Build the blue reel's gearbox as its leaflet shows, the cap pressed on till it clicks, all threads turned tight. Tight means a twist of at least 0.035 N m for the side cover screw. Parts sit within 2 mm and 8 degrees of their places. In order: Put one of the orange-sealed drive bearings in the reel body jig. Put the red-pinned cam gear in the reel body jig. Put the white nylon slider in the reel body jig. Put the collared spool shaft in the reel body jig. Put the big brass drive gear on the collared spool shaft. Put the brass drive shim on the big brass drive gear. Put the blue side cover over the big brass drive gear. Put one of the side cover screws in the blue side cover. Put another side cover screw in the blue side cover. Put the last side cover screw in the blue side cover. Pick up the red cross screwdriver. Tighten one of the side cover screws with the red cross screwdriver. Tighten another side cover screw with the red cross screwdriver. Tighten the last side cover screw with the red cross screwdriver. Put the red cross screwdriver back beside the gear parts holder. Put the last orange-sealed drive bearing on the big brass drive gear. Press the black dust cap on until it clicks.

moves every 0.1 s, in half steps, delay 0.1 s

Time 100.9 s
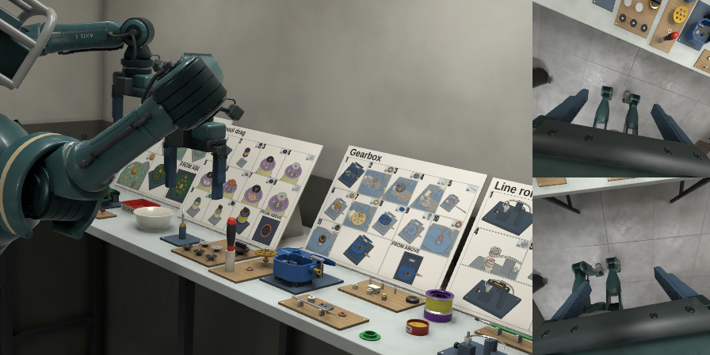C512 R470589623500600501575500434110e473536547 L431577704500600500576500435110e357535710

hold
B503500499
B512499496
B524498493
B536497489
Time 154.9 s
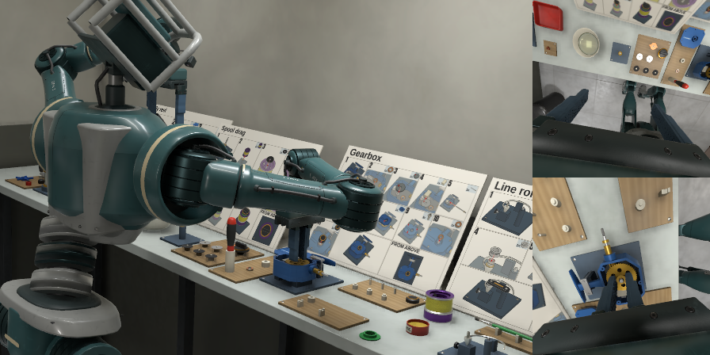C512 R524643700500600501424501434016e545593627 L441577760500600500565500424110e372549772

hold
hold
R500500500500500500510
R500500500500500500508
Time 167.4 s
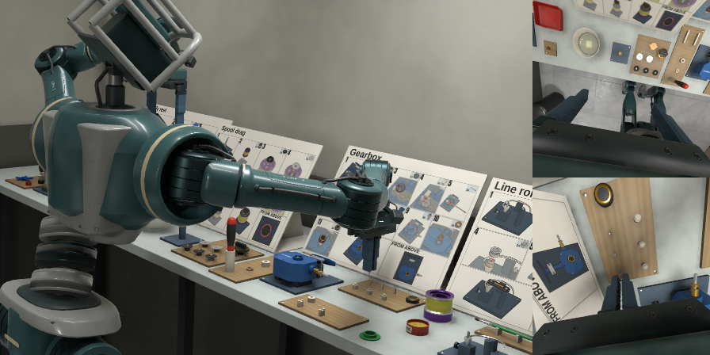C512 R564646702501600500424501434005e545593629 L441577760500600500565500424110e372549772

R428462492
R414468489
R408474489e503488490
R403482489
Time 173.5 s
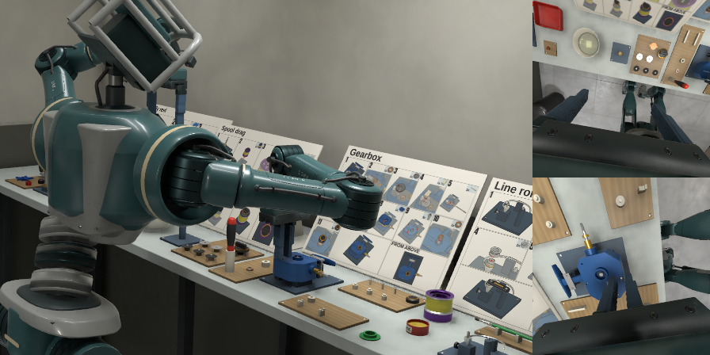C512 R516641697501600500424501435015e545593629 L441577760500600500565500424110e372550772

R545470499
R572480499
R592490498
R601500498
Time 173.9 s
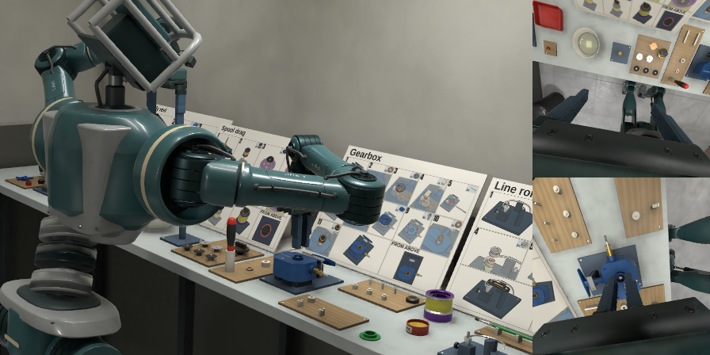C512 R528635697501600500424501435015e546589625 L441577760500600500565500424110e372550772

R603506499
R603514499
R601520498
R595526497
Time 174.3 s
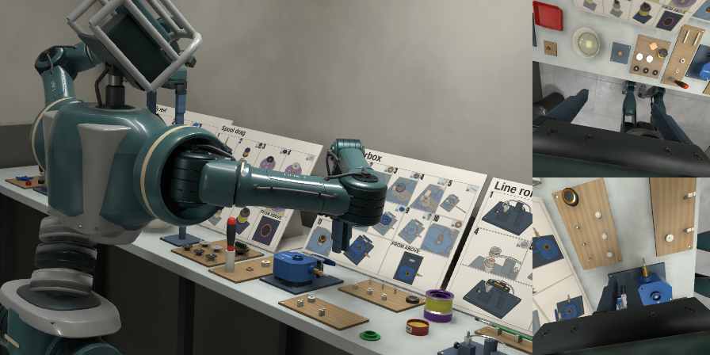C512 R550636696500600500424500435015e546589621 L441577760500600500565500424110e372550772

R588530498
R572532499
R554530499
R534528499
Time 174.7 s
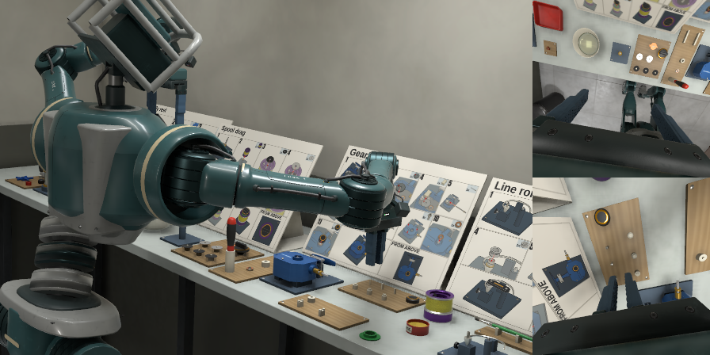C512 R567643695500600500424500435015e546590623 L441577760500600500565500424110e372550772

R521524502
R511518501
R504512500
R502506501
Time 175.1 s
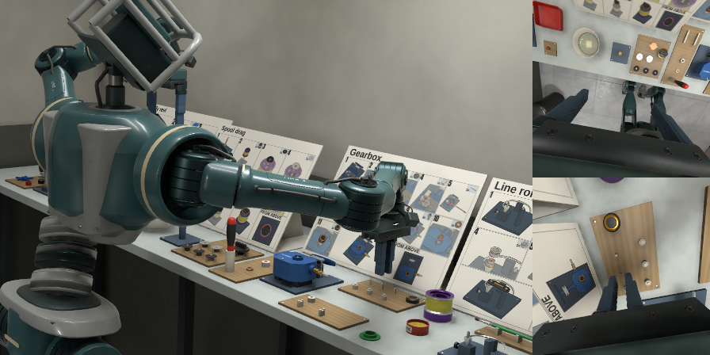C512 R571647695501600500425500434015e545592624 L441577760500600500565500424110e372550772

hold
hold
hold
R500508500
R500516500502500501500
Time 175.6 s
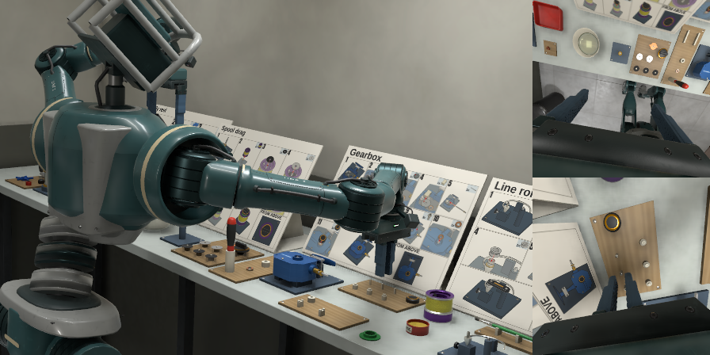C512 R572648695501600500424501434015e545592624 L441577760500600500565500424110e372550772

R498522499
R498520499
R500516500
R500512500
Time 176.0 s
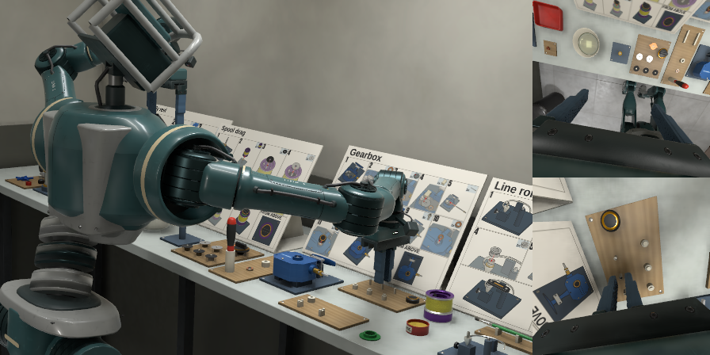C512 R571652695500600501424501434015e545594624 L441577760500600500565500424110e372550772

R500508500
hold
hold
R500500500500498500497
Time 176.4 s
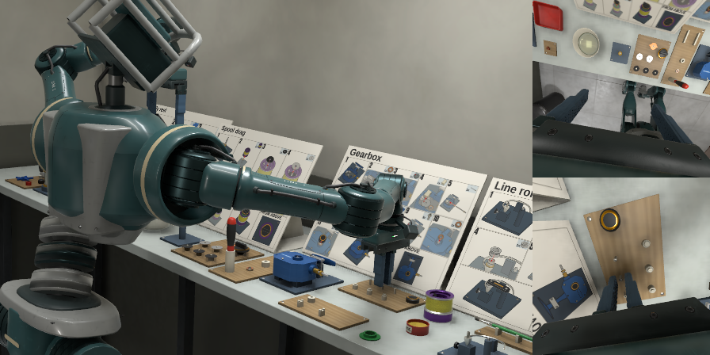C512 R571654695500600501424501434015e545595624 L441577760500600500565500424110e372550772

R500500500500498500496
R500500500500500500500
R500500500500502500497
hold
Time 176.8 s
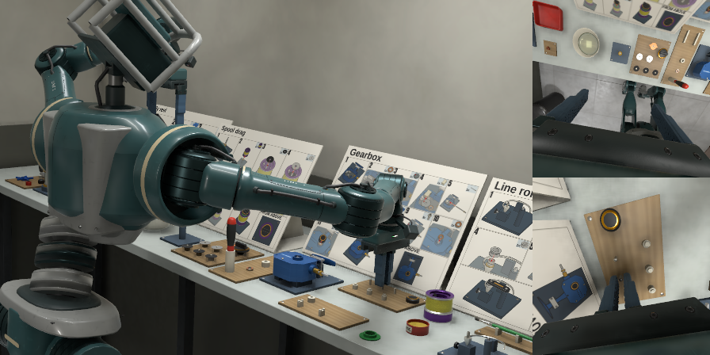C512 R572654695501600501425501434006e545595624 L441577760500600500565500424110e372550772

R500500500500500500497
hold
hold
R500500500500500500508
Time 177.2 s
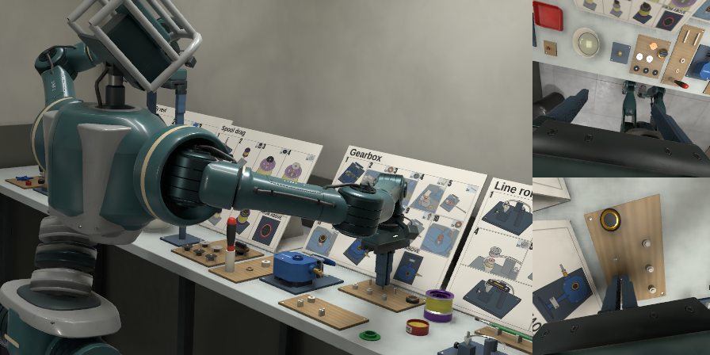C512 R572654695501600501425501434005e545595624 L441577760500600500565500424110e372550772

hold
hold
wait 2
R500484500
R498466499
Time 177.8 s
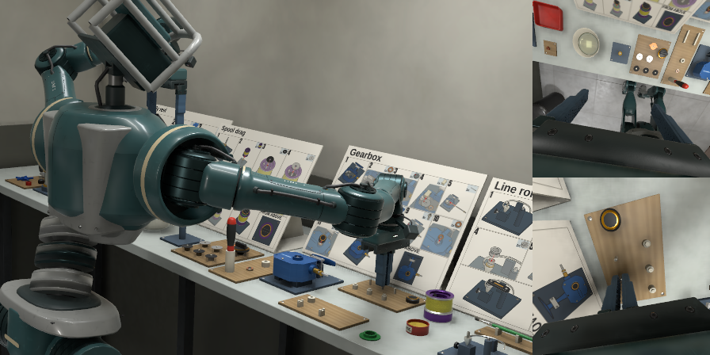C512 R572653695501600501425501434005e545595624 L441577760500600500565500424110e372550772

R486454502
R469454509
R445458518
R424462523
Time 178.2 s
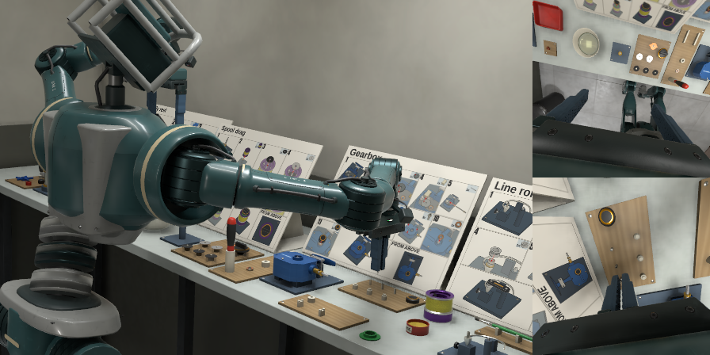C512 R567644696501600501424501434005e545592624 L441577760500600500565500424110e372550772

R412470526
R405478527499500502500
R402484528
R401486530
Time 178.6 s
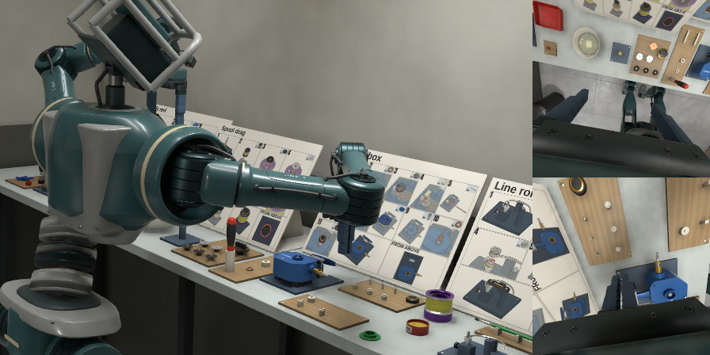C512 R547638703501600501425501434005e545590627 L441577760500600500565500424110e372550772

R406490528
R414496527
R428502521
R443506517
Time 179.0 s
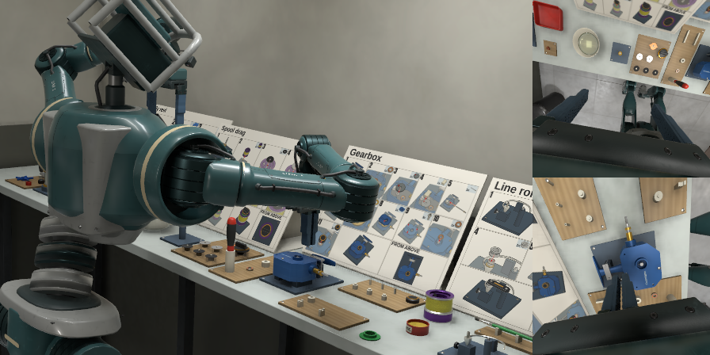C512 R528636709500600501425501434005e544590635 L441577760500600500565500424110e372550772

R458508513
R471508510
R482510505
R490510502
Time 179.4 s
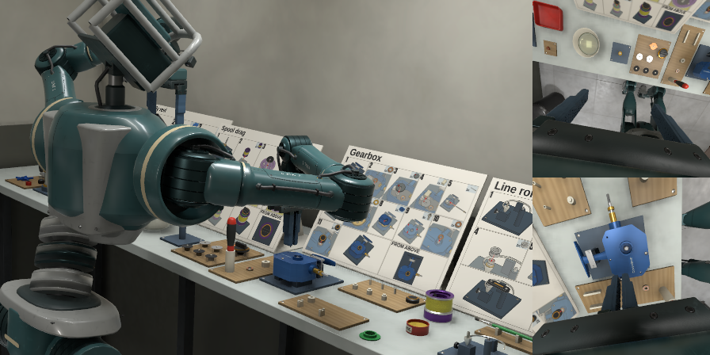C512 R520638712500600501425501434005e542592640 L441577760500600500565500424110e372550772

hold
hold
hold
R500502500502500501490
R500506500
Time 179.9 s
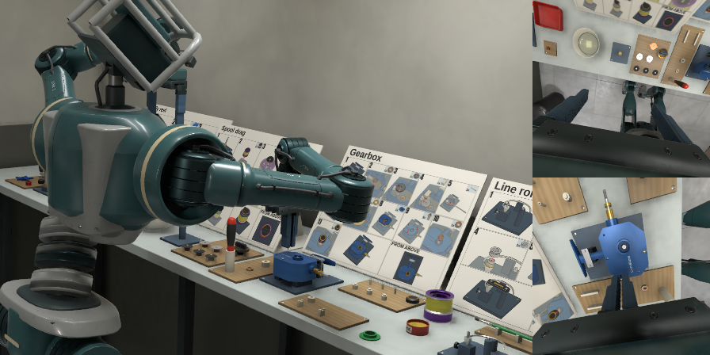C512 R519639712500600501425501434005e542592641 L441577760500600500565500424110e372550772

R500510500
R500512500
R502510501
R502508501
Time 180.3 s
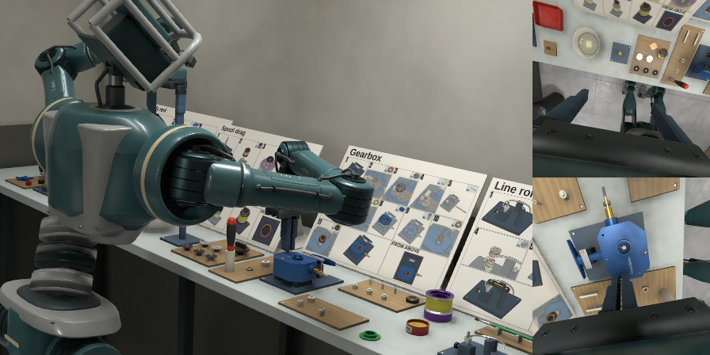C512 R519641712500600502425501434005e542593640 L441577760500600500565500424110e372550772

R500500500
hold
hold
hold
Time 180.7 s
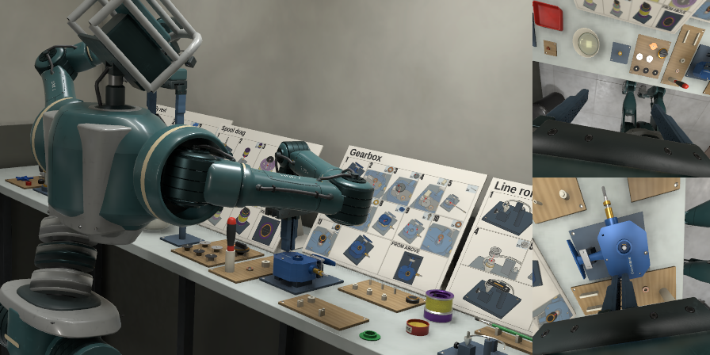C512 R519641712500600502425501434005e542593640 L441577760500600500565500424110e372550772

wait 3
R502502501
R502504501
hold
R500504500
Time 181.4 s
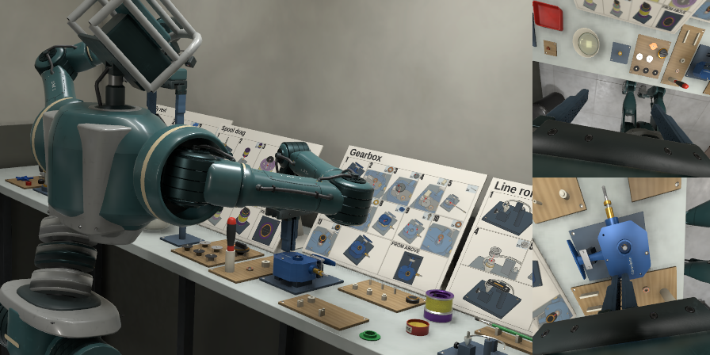C512 R519641712500600502425501434005e542594640 L441577760500600500565500424110e372550772

hold
R500504500
R499504502
R500504500
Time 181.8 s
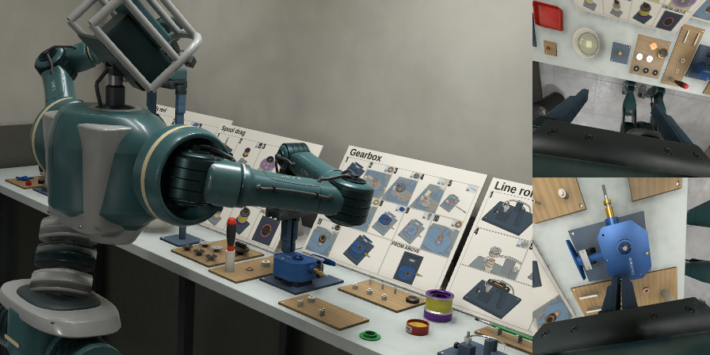C512 R519642712500600502425501434005e542594640 L441577760500600500565500424110e372550772

hold
R500502500
R500504500500500500500
R502504501
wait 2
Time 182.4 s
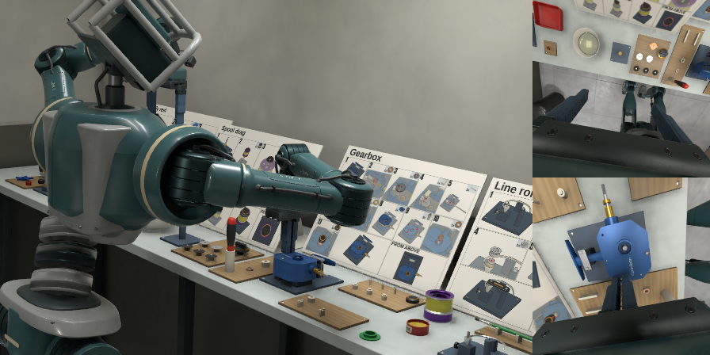C512 R519642712499600501425500434005e542594640 L441577759500600500565500424110e372550772

hold
R500504500
hold
hold
R500500500
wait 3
R500500500500500500510
hold
hold
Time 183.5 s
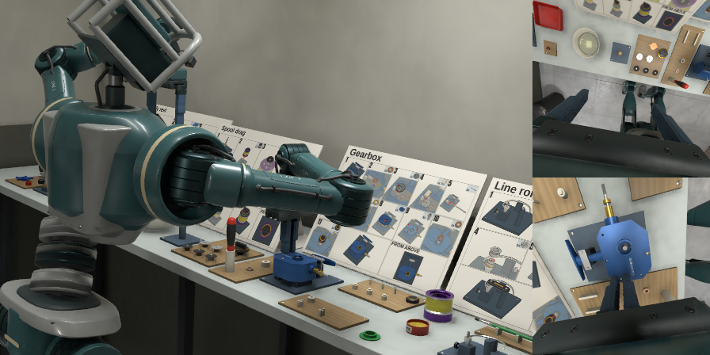C512 R519642712500600501425501434012e542594640 L441577760500600500565500424110e372550772

hold
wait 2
R503488499
R508476497
R524470492
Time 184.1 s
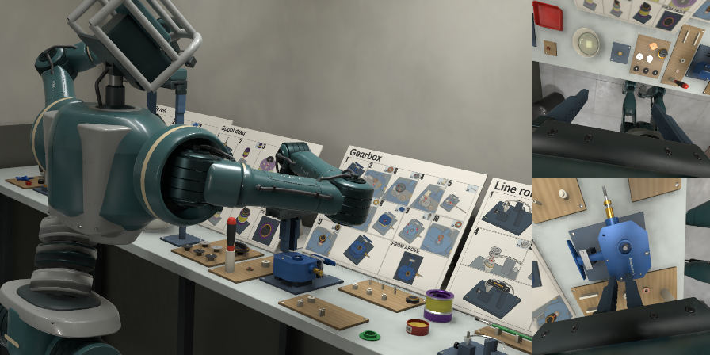C512 R519641712499600501425500434015e542594640 L441577760500600500565500424110e372550772

R544472483
R566480474
R582488469
R590496466
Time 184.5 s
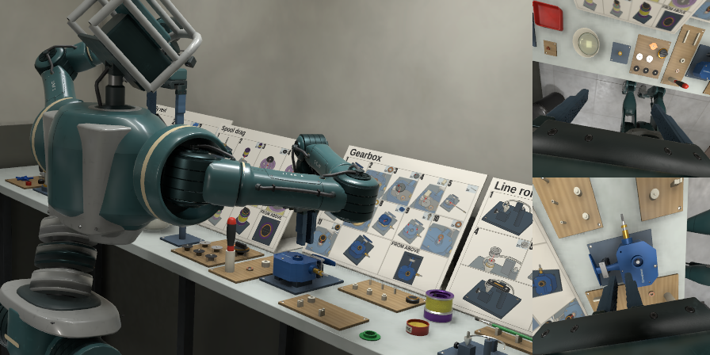C512 R530636707499600501425501434015e544591635 L441577760500600500565500424110e372550772

R592502467
R592508467
R590510466
R590514466499500497500
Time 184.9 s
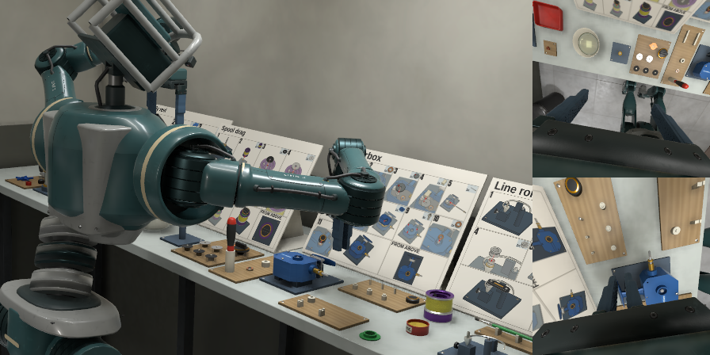C512 R550636699499600501425500434015e546590625 L441577760500600500565500424110e372550772

R587520467
R579524469
R571526472
R557526479
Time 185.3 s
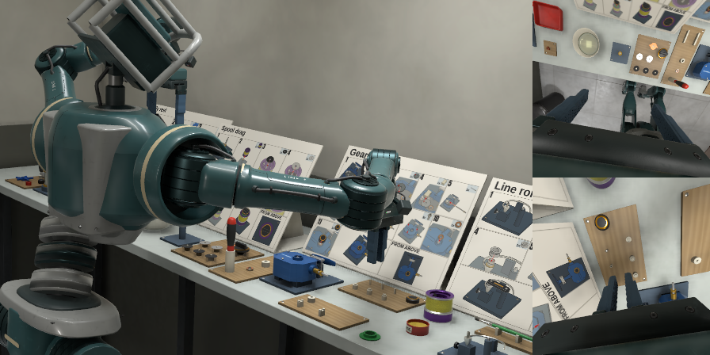C512 R568641692500600501425501434015e546590620 L441577760500600500565500424110e372550772

R544524483
R529520490
R519518494
R508516497
